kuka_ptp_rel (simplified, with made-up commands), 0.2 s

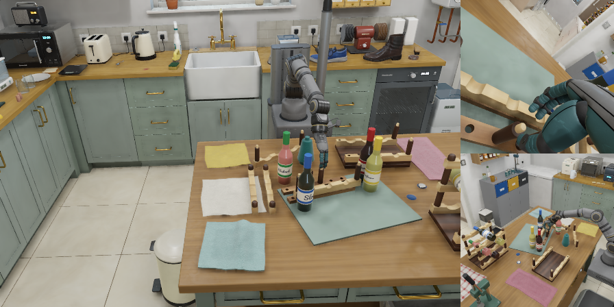R joints 13 40 24 73 -33 35 28, 657 21 119, 0 0 -100, 99 -10 0, 32, tips 13 17 104, 20 61 105, 5 62 105. Torso joints 579. Base. Camera 1899 -311 908, -86 -2 -51, 0 100 -4

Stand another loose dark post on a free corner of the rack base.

PTP_REL {A1 -0.51, A2 0.48, A3 -0.96, A4 1.49, A5 -0.76, A6 -2.00, A7 1.24}
GRIP(31.4)
